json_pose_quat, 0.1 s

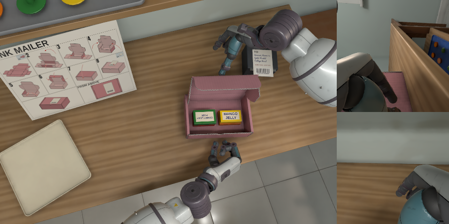R 985 -88 175, -21 51 -83, 90 -24 -37, 79, tips 21 -10 153, 21 126 154, 8 55 93. L 710 -19 51, 79 -21 -57, 15 98 -15, 2, tips 22 -42 153, 24 -74 155, 8 -54 93. Camera 619 225 1007, 26 -10 -96, -29 -96 2
{"right": {"position": [0.985, -0.088, 0.175], "rotation": [0.281, -0.785, -0.549, -0.062], "gripper": 0.079, "thumb": [0.021, -0.010, 0.153], "index": [0.021, 0.126, 0.154], "middle": [0.008, 0.055, 0.093]}, "left": {"position": [0.710, -0.019, 0.051], "rotation": [0.451, 0.035, 0.886, -0.101], "gripper": 0.002, "thumb": [0.022, -0.042, 0.153], "index": [0.024, -0.074, 0.155], "middle": [0.008, -0.054, 0.093]}}

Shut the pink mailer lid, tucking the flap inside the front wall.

{"right": {"position": [0.979, -0.087, 0.174], "rotation": [0.282, -0.785, -0.549, -0.061], "gripper": 0.080, "middle": [0.008, 0.055, 0.092]}, "left": {"position": [0.713, -0.019, 0.051], "index": [0.024, -0.075, 0.155]}}
